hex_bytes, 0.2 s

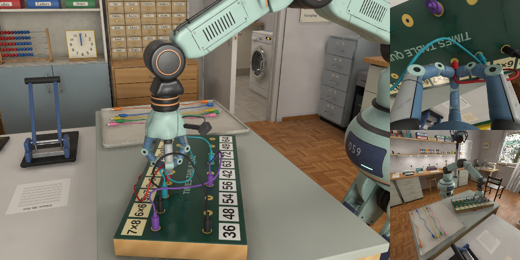R -64 361 666, -1 100 0, -76 0 -65, 3, tips 0 -10 131, 9 5 131, -8 3 131. Base. Camera 436, 0 37 93, 100 0 0

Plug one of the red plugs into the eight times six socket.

8107EF804800800800FFF800800800800800800800800800800800800
